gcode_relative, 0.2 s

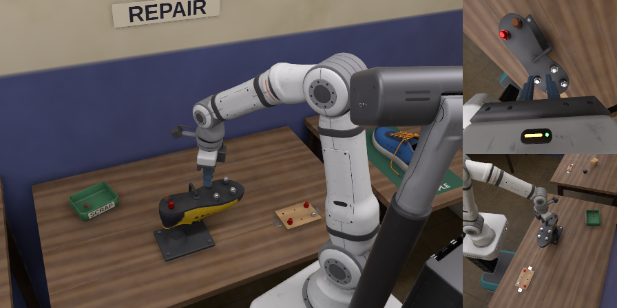R 488 99 237, 1 0 -100, 74 -67 1, 23. Base. Camera -261 609 1057, 61 -48 -63, -58 -81 6

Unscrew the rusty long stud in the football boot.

G91 G1 X16.3 Y39.5 Z-0.2 A-0.1 B0.1 C0.5 S23.2
